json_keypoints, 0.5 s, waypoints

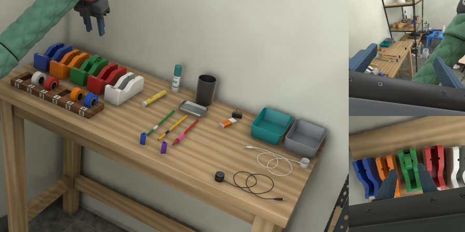R 847 -446 174, 26 -17 -95, -53 -85 1, 41. L 432 -64 474, -24 -96 -14, -90 27 -33, 110. Camera -644 -503 777, 84 -14 -52, -9 -99 13
{"right": {"points": [816.6, -426.0, 288.6, 863.6, -420.6, 174.2, 831.1, -472.0, 174.6]}, "left": {"points": [460.5, 50.9, 491.4, 373.3, -46.8, 452.9, 490.8, -82.1, 495.7]}}

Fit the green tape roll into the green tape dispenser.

{"done": true}
